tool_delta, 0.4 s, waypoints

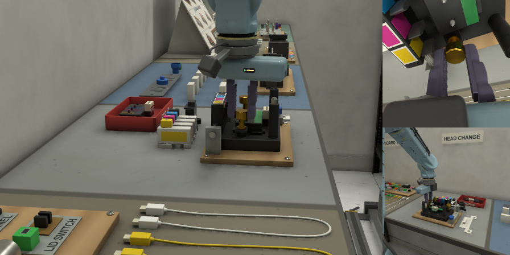R 70 217 875, 0 100 0, 96 0 -29, 20. Base. Camera 1141, 0 27 96, 100 1 0

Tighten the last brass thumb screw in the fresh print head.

R492501500500500431515 B500500500
